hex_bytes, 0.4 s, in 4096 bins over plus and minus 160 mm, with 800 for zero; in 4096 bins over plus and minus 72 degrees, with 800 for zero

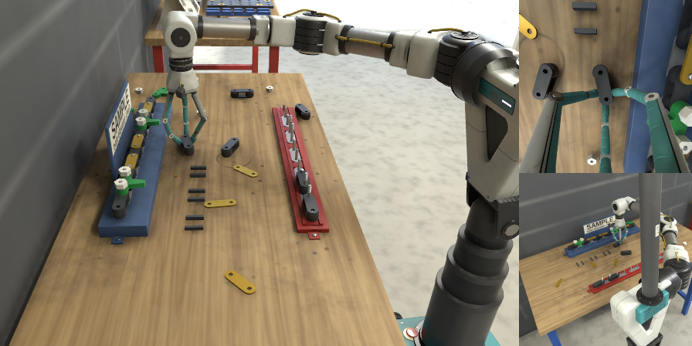R -185 641 1188, 0 100 0, -91 1 42, 23, tips 0 -17 199, 16 10 199, -15 9 199. Base. Camera 666, 1 53 85, 100 -3 0

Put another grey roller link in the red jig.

5455796597FB7FF858F578008327DF7BE7E87DA8387E27E2800800800
